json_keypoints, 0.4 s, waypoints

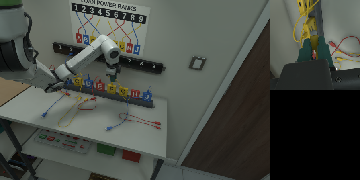R 789 -146 1070, 35 2 -94, -93 -6 -35, 15. Base. Camera 53 -379 1549, 81 10 -58, 21 -97 13
{"arm": {"points": [747.3, -148.9, 1182.7, 805.6, -145.3, 1076.5, 773.2, -147.4, 1064.3]}, "base": [0.0, 0.0, 0.000]}

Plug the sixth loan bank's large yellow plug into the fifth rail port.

{"arm": {"points": [759.5, -100.4, 1209.3, 808.1, -92.2, 1099.4, 793.0, -104.1, 1093.7]}}
